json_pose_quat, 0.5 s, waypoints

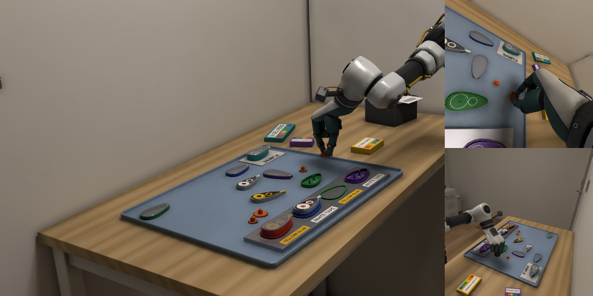R 269 -504 57, 0 0 -100, 4 -100 0, 0, tips 15 36 124, 16 57 125, 7 44 67, -10 41 59, -22 40 54. Base. Camera 1170 617 546, -45 -84 -31, -86 50 -8
{"arm": {"position": [0.269, -0.504, 0.057], "rotation": [0.002, 1.000, 0.021, 0.001], "gripper": 0.000, "thumb": [0.015, 0.036, 0.124], "index": [0.016, 0.057, 0.125], "middle": [0.007, 0.044, 0.067], "ring": [-0.010, 0.041, 0.059], "little": [-0.022, 0.040, 0.054]}, "base": [0.000, 0.000, 0.000]}

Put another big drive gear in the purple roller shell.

{"arm": {"position": [0.282, -0.408, 0.066], "rotation": [-0.002, 0.990, 0.141, -0.002], "thumb": [0.016, 0.042, 0.122], "index": [0.017, 0.053, 0.124], "middle": [0.007, 0.044, 0.066], "little": [-0.021, 0.040, 0.053]}}
